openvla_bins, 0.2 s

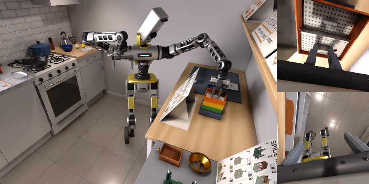R -104 -167 1103, 0 85 53, -100 3 -6, 110. L 520 25 1079, -9 93 37, 88 24 -40, 27. Base. Camera 1632, 0 -85 -53

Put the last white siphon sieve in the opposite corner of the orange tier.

128 128 128 128 128 128 255 128 131 130 128 128 128 0 128 128 128
